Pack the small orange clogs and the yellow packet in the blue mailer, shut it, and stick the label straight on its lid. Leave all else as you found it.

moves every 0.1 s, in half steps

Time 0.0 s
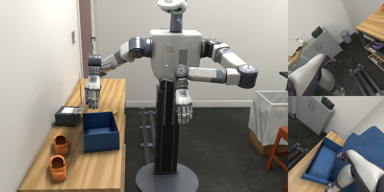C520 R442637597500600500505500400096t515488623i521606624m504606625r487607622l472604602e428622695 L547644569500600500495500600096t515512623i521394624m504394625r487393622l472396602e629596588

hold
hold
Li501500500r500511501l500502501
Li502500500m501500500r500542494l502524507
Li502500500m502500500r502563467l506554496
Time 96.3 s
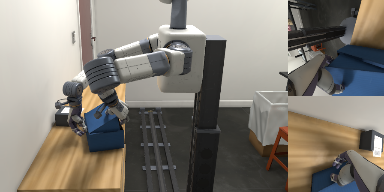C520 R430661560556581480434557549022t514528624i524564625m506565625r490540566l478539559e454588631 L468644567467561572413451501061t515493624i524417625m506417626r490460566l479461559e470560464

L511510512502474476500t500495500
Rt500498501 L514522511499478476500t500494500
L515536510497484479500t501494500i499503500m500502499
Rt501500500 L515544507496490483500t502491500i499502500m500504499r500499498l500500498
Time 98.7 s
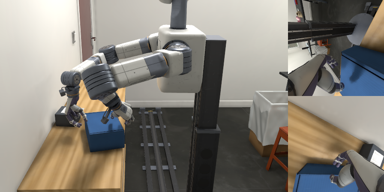C520 R427651570564576491425565512031t515524624i524570625m506570625r490540566l478539559e453584644 L474649572470564571407464493058t516489625i523417625m506416625r490460566l479461560e467567468

R500476531490462502500 L505502504502504501500
R503480531492462504500 L503502503
R504482529492462504500 L503500503
R503482528493462505500 L503500503500502500500
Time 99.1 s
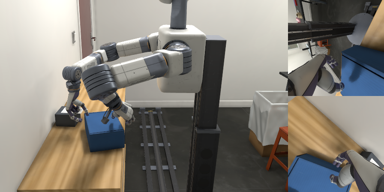C520 R428647576563578503423563488031t515524624i524570625m506570625r490540566l478539559e454581651 L475649573471564572407464495058t516489625i523417625m506416625r490460566l479461560e467567469

R503482528495462506500
R504484527495462509500 L502500501500502503500
R504488527496462507500
R504490527498462509500 L502500501
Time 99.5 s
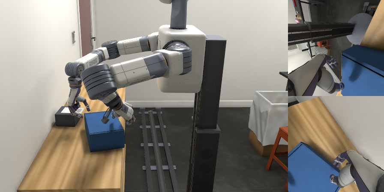C520 R428644583556581517426558466031t515524624i524570625m506570625r490540566l478539559e455580657 L475649573471563572407462496058t516489625i523417625m506416625r490460566l479461560e467567469

R504492524500462510500 L500502500500502500500
R504492524498462512500e505484525 L500502500502502501500
R504492524500462510500
R504492524501462511500
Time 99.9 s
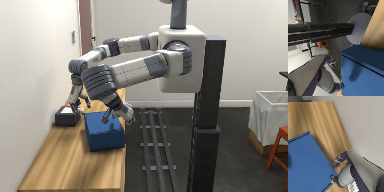C520 R428643588542585530434552446031t515524624i524570625m506570625r490540566l478539559e456577662 L475649573471562573408462496058t516489625i523417625m506416625r490460566l479461560e467568469

R504496524503462513500 L500502503502502501500
R502496525503464513500
R502496525503464513500
R502496523503462513500 L497500500499500502500
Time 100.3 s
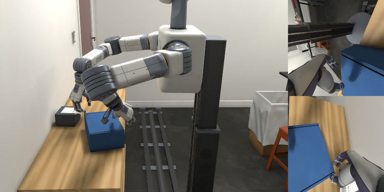C520 R428642593525588541445547431031t515524624i524570625m506570625r490540566l478539559e458575666 L475649573472562573408461497058t516489625i523417625m506416625r490460566l479461560e467568469

R501496524504462511500 L499500502500500503500
R502498525504464511500
R501498527505464512500 L499500502
R501500527506464515500e511484525 L499498502
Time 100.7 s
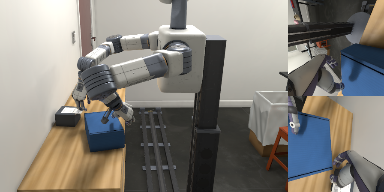C520 R427641599506588548461546420031t515524624i524570625m506570625r490540566l478539559e460574671 L475649574471561573408460497058t516489625i523417625m506416625r490460566l479461560e467568469

R501500527506464515500 L499498502502500501500
R503502528507464514500 L500498503
R503502528507464514500 L500498503
R501504527508464515500 L499498504
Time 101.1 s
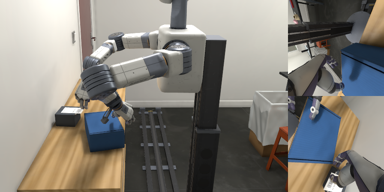C520 R427642604484585550477546414031t515524624i524570625m506570625r490540566l478539559e463571676 L475649574471561574409460497058t516489625i523417625m506416625r490460566l479461560e466568470

R502504525508464515500
R502504525508466515500 L499498502503498500500
R502506525511466515500 L499498502
R501506524511466515500 L500498503
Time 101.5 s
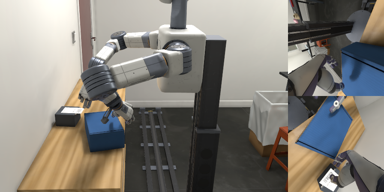C520 R427642609463579550493551414031t515524624i524570625m506570625r490540566l478539559e466570681 L474648575470560574409460495058t516489625i523417625m506416625r490460566l479461560e467568469

R501508524513466516500 L500498503
R498508524514466514500
R496512523517466514500
R494512523517468514500
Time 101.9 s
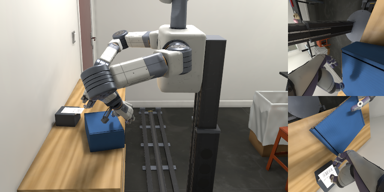C520 R425644614444569546507560420031t515524624i524570625m506570625r490540566l478539559e469570685 L474648575470560574409460495058t516489625i523417625m506416625r490460566l479461560e466568470

R494516523520470514500e505492509
R492516525520470514500
R490516525520470514500
R491516526523470514500
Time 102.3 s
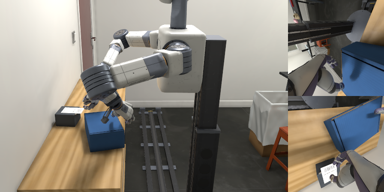C520 R423647619428556541517571432031t515524624i524570625m506570625r490540566l478539559e470569686 L474648575470560574409460495058t516489625i523417625m506416625r490460566l479461560e466568470

R494516526523470514500
R496516523523470514500
R498516522522470511500
R497516519522470511500
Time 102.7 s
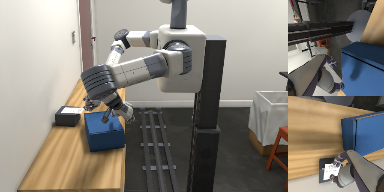C520 R422649623416543532523583449031t515524624i524570625m506570625r490540566l478539559e471569688 L474648575470560574409460495058t516489625i523417625m506416625r490460566l479461560e466568470

R500516516522470511500
R503516513522470511500
R506516508521468509500
R508516506521468509500
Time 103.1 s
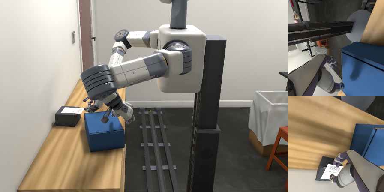C520 R422652625407533518526591467031t515524624i524570625m506570625r490540566l478539559e472570689 L474648575470560574409460495058t516489625i523417625m506416625r490460566l479461560e466568470

R512516502519468508500
R513516500521466507500e511514509
R516518500521466507500e512516510
R518518500521468507500e515520513
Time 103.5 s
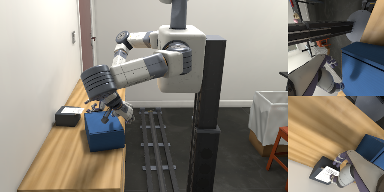C520 R424655624404526500526596487031t515524624i524570625m506570625r490540566l478539559e474572690 L474648575470560574409460495058t516489625i523417625m506416625r490460566l479461560e466568470

R523518498517470504500e518522512
R521516497513474503500e521522515
R513510497509484502500e515516510
hold
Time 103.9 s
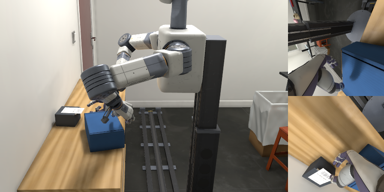C520 R428658623404525488525597499031t515524624i524570625m506570625r490540566l478539559e477576692 L474648575470560574409460495058t516489625i523417625m506416625r490460566l479461560e467568470

hold
hold
hold
R487502497502500501500
R473504495502498504500
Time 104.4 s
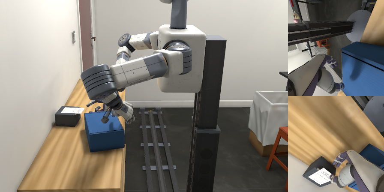C520 R426658623404524488525597500031t515524624i524570625m506570625r490540566l478539559e477577692 L474648575470560574409460495058t516489625i523417625m506416625r490460566l479461560e466568470

R460506492502498504500
R457506493502498504500
R458504491503498505500
R465504492
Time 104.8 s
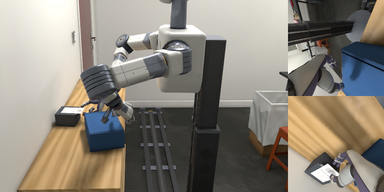C520 R418659622403521487521598502031t515524624i524570625m506570625r490540566l478539559e474577689 L474648575470560574409460495058t516489625i523417625m506416625r490460566l479461560e466568470

R479502493
R493500499502500501500
hold
Rt500504500i500495500m500495500
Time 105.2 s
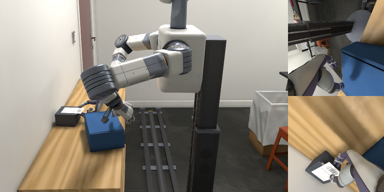C520 R416659621403521487520598503031t515524624i524569625m506570625r490540566l478539559e473578687 L474648575470560574409460495058t516489625i523417625m506416625r490460566l479461560e466568470

R500500500
Rt500504500i500495500m500495500
Rt500503500i500495500m500494500
Rt500503500i500495500m500495500
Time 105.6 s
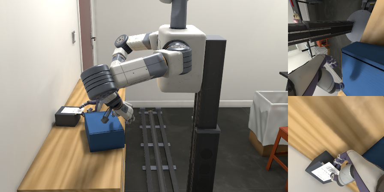C520 R416659621403521487520598503019t515529624i524562625m506562626r490540566l478539559e473578687 L474648575470560574409460495058t516489625i523417625m506416625r490460566l479461560e466568470

Rt500503501i500495500m500494500
Rt500503500i500495500m500494500
Rt500504500i500495500m500494500
Rt500505500i500494500m500494500
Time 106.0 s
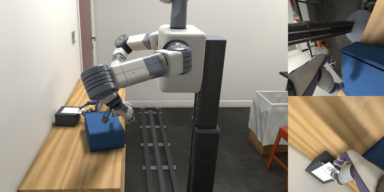C520 R416659621403521487520598503008t515533624i524556626m506555626r490540566l478539559e473578687 L474648575470560574409460495058t516489625i523417625m506416625r490460566l479461560e466568470

Rt500505500i500494500m500495500
Rt500505500i500495500
Rt500505500
R500498500t500505500
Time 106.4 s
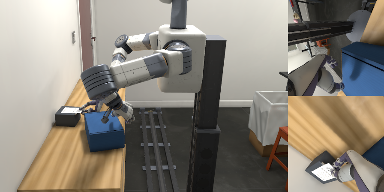C520 R416659621403521487520598503000t515538625i524552626m506551626r490540566l478539559e473578687 L474648575470560574409460495058t516489625i523417625m506416625r490460566l479461560e466568470

R503488503501496498500t500503499i499497499m500498499
R507474504503494500500t500507497i498494498m500495497r500500499l501500499
R509464502503494500500t501512495i498491497m499492496r500500497l501500497
R508460499501496498500t501514495i498492497 Lt499495500i500506500m500506500
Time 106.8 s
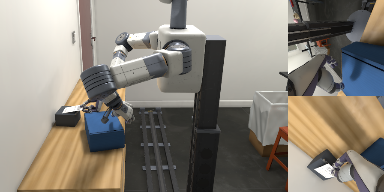C520 R417654621404521484521598505000t515538624i524549625m506550625r490540564l479539557e474574689 L474648575470560574409460495057t516489625i523417625m506416625r490460566l479461560e466568470

R496456499498502496500m499493497r500500497l501501497 Lt499489500i500512500m500512500
R486456499495510493500r500500497l501501498 L499498502502498501500i500512500m500512500
R478450495492520491500t502515495l501501498 L496496502502496501500t500499500i500501500m500501500
R477444486490528487500r500500497l500500498e477462481 L496492505502494501500t501493498i500503499m500503499r500500499l500500499
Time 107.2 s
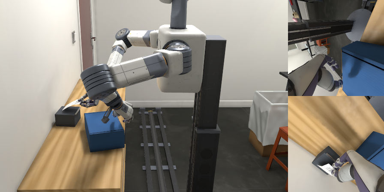C520 R415645621404526491526597499000t515539624i524549625m506549625r490540561l479540555e473569690 L474648575468559574409459493040t515481625i524426626m506426625r490460566l479461560e466567470

R482442478487532484500e472460474 L498490506503492500500t500498500i500502500r500500499e496486502
R493444471485532480500t502514495r500501497l500500498 L499488507506490499500t501493499i500506500m500506499l500500499
R507450464488530477500 L498488506506488499500t501490498i500506499m500506499r500500497l500500497
R518454460489528475500 L496488507504488498500t500498500i500501500m500500501r500500501l500500501
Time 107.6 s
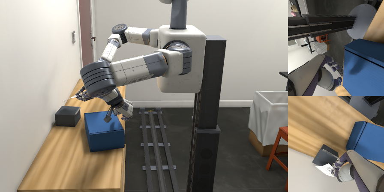C520 R414634615409540509538591484000t515539624i524549625m506550625r490541558l479540552e468561685 L473645577463557574410460485023t516471623i524433625m506433624r490460564l478461558e466565470

R530470460495528475500r500501498l500501499 L497488510505488497500t499503501i500498500
R536482463500530474500 L498488512507486495500l500500502e505508494
R534492466505532478500 L497488510506486492500e510518488
R524494471510534485500r500501499l500501499 L496490507506486492500e511520486
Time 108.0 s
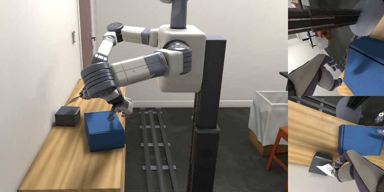C520 R422631609420553528548584475000t515539624i524549625m506550625r490542556l478541551e461558675 L472643579459556572410465475031t515476625i524430625m506430625r490460566l478461560e467566469

R518496476513534490500 L495492506506486492500
R512494479515536494500 L498492506506488492500
R509492479513536497500 L498492506505488491500
R509490479511538499500 L499494504505488491500e510516490
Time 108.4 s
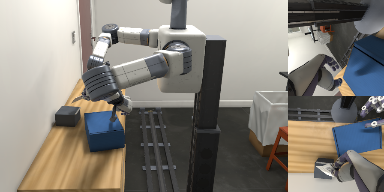C520 R425630606432553551544585471000t515539624i524549625m506550625r490542556l478542551e455558662 L472641580455556570411471466031t515476625i524430625m506430625r490460566l478461560e468568467

R508490481510538500500 L497494503505488491500e514522486
R508490481509538502500 L497496503505488491500
R510492482504538501500 L497496503503488490500e509516492
R511492483503540500500 L497494503503488490500
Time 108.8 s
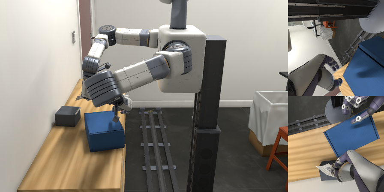C520 R427628602449550570535587464000t515539624i524549625m506550625r490542556l478542551e452559653 L471640580453557568412478458031t515476625i524430625m506430625r490460566l478461560e470572465

R510494485501540498500 L497494503503490490500
R510496485500538497500 L499494504505490491500
R510496485498538499500e495504478 L499494504505490491500
R511498483498538499500e495504475 L499494504505490491500
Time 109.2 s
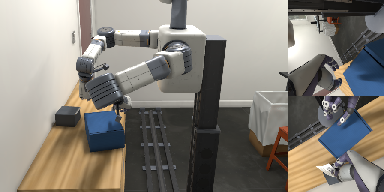C520 R430627600470550581525586456000t515539624i524549625m506550625r490542556l478542551e450561647 L471639581452558566414485451031t515476625i524430625m506430625r490460566l478461560e472573464

R511498483500540497500 L497494503505490491500
R511500483500540497500 L497494503505490491500
R508500484500540497500 L497494503503490490500
R510502482500538497500 L497494503503490490500
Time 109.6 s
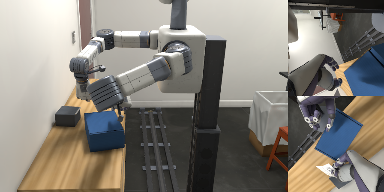C520 R433627596495551586514586450000t515539624i524549625m506550625r490542556l478542551e450563643 L470638582452559564417493445031t515476625i524430625m506430625r490460566l478461560e473575463

R510502482503538497500 L497494503503490490500
R510504482503538497500 L497494503503492490500
R509506479504540498500 L497494503505492488500
R509508479503538500500 L497494503505490488500
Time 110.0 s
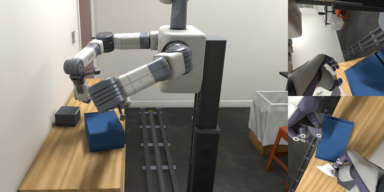C520 R436627592520549585502587450000t515539624i524549625m506550625r490542556l478542551e450566639 L470637582452561563420501439031t515476625i524430625m506430625r490460566l478461560e473576463

R508508478504538501500 L497494503505490488500
R508508478506538499500e499510479 L500494503505490488500
R505510478507540501500e499506479 L499494502503490487500
R505510478507540501500 L499494502503490487500
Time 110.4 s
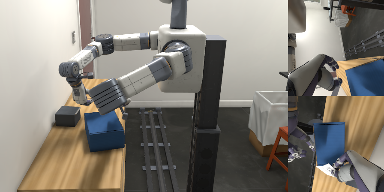C520 R438629588542545578488589455000t515539624i524549625m506550625r490542556l478542551e449568635 L469636583454564561425509434031t515476625i524430625m506430625r490460566l478461560e474577462

R505510478507538501500 L496496502503490487500
R505508478508538499500 L497494503503490487500
R504510477510538500500 L497494503503490487500
R504512477510538500500 L499492502503492487500
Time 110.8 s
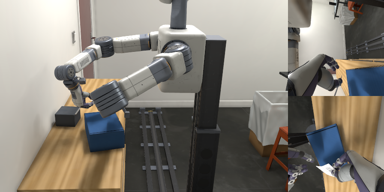C520 R440631583562541567477591465000t515539624i524549625m506550625r490542556l478542551e450571632 L469635583455567559431517429031t515476625i524430625m506430625r490460566l478461560e476579461

R502512476512536502500 L499494502503492487500
R501512477512536502500 L497494503503492487500
R501512477512536502500 L497494503503490487500
R498512480512536502500 L497494500503492487500
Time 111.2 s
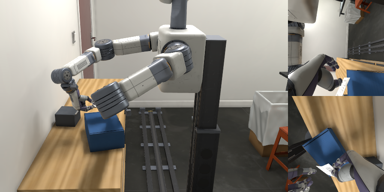C520 R441633577577537552469593480000t515539624i524549625m506550625r490542556l478542551e450574628 L469633583458570558438525426031t515476625i524430625m506430625r490460566l478461560e476579461

R500512482509530502500 L499494502503494490500
R499508486509524502500 L497496503502494491500
R499506492e501496493
hold
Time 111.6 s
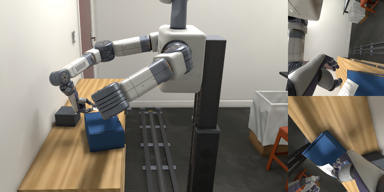C520 R441635575583535542466594489000t515539624i524549625m506550625r490542556l478542551e450575626 L468633584460571558442529424031t515476625i524430625m506430625r490460566l478461560e476580461

hold
hold
R499510502499500504500 L498508499500498497500
R499520502498500509500 L494516498499494494500
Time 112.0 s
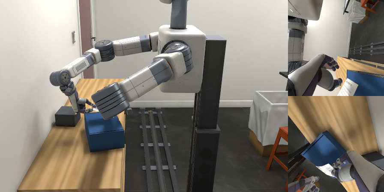C520 R441636575583537542464593489000t515539624i524549625m506550625r490542556l478542551e450575626 L468634584461572557443529423031t515476625i524430625m506430625r490460566l478461560e477580461

R498530499495498512500 L491526498499492492500
R498534499495496512500 L488528498499492492500
R498536499494496513500 L488532498499492492500
R500536497494496513500 L491534498500492490500
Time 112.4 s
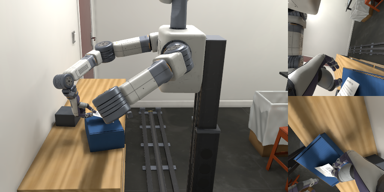C520 R440643574578545543457589485000t515539624i524549625m506550625r490542556l478542551e451577628 L466640583462575555449532420031t515476625i524430625m506430625r490460566l478461560e477584461

R500532497494496513500 L494536498500492490500
R501526498495498509500 L494536498499492492500
R500514500498498506500 L497536500498492493500
L499532502
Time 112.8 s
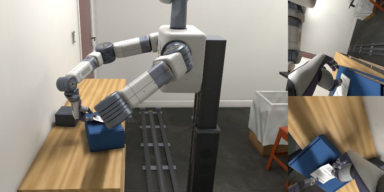C520 R440648574575551543452586482000t515539624i524549625m506550625r490542556l478542551e451578629 L465647583463577552455535417031t515476625i524430625m506430625r490460566l478461560e479588462

L502528504
L502522507502500501500
L502516507t501501500
L500506503
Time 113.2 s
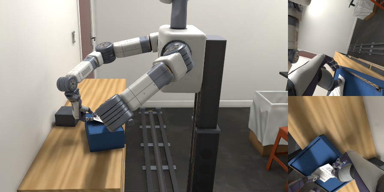C520 R441648574574551543452586481000t515539624i524549625m506550625r490542556l478542551e451578629 L466651584463576553455535418030t513475624i524430625m506430625r490460566l478461560e479592464

R498502499 L494492498
R500504500 L490484497500498500500t503502500
R500504500 L484484497499498502500
R502504501 L486494499499498502500
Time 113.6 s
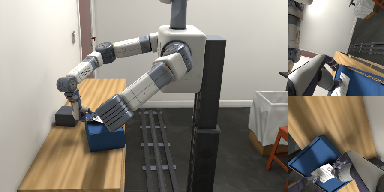C520 R440648574575551543452586482000t515539624i524549625m506550625r490542556l478542551e451578629 L464648583462577552456534417032t515477624i524430625m506430625r490460566l478461560e479591463

L486508499500498503500t500499500
L489518501499496502500e501510506
L493516499e503510503
L496506499e503506500
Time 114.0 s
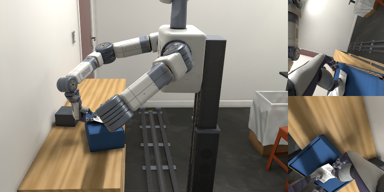C520 R441648574575551543452586482000t515539624i524549625m506549625r490542556l478542551e451579629 L462650583460577551457533416029t514474624i524430625m506430625r490460566l478461560e479592464

L493494496t501502501
R501502498t503515494 L487486494500498500500
R501504498 L482486493500496503500
R503504500 L484496494
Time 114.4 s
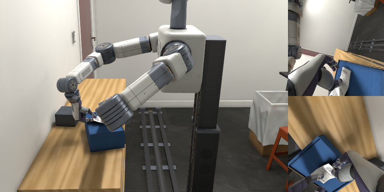C520 R441649574575551543452586482000t515539624i524549625m506549625r490542556l478542551e451579629 L459649582459576550458533415031t515477625i524430625m506430625r490460566l478461560e479591463

L488510495499496502500
L488518495
L494518498
hold
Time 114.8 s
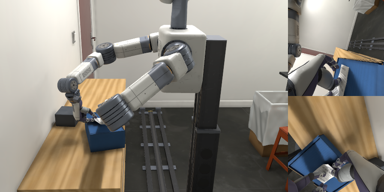C520 R441649574574551543452586482000t516539624i524550626m506549625r490542556l478542551e451579630 L457650581458576549459532414027t513472624i524430625m506430625r490460566l478461560e479591463

hold
Lt503506501
hold
Rt501508498i499496499m500497499 Lt504508501
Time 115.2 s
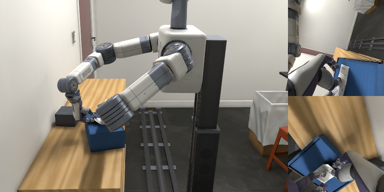C520 R441649574574551543452586481000t516539624i524550626m506550625r490542556l478542551e451579630 L457650581457576549459532414027t513472624i524430625m506430625r490460566l478461560e479591463

R500496500t500501500i500499500m500499500 L500508503500500500500t504509501
R502496501t500498500i500502500m500502500
R503494500t500496499i501507501m500504499 L500508500t504509502
R501494498t500490499i499513499m500514499r500499502l500499501 Lt505509502
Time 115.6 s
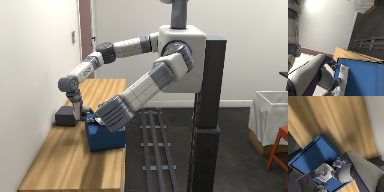C520 R442648574574551543452586481004t516535624i524555626m506554626r490542556l478542551e451579630 L457650582457576549459532414029t513474624i524430625m506430625r490460566l478461560e480592463

R500492500501500498500t500489500i500516499m500517499r500498506l501497503 Lt505510502
R498494499t500494501i499515498m499516499r500499505l500499504
R496496499i499506499m499514499r500499503l500499503 Lt506510502
R488496498t500494500i500506500m499519499r500500502l501499505 L498508499
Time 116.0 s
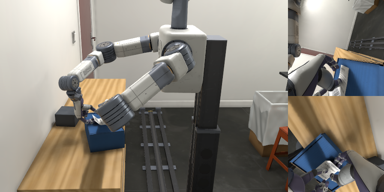C520 R443646574574551543452586482026t516527625i523570624m506566623r490541561l478540555e451578631 L457650582457576549459532414031t513476624i524430625m506430625r490460566l478461560e479592463

R477496496m500519500r500500502 Lt507509501
R468498494500500500500i500503501m500517500r500500502l501500504
R462498492499500502500m500515501r500500502l500500502 Lt510504500
R459498490497502503500i500499500r500500502 Lt511501501
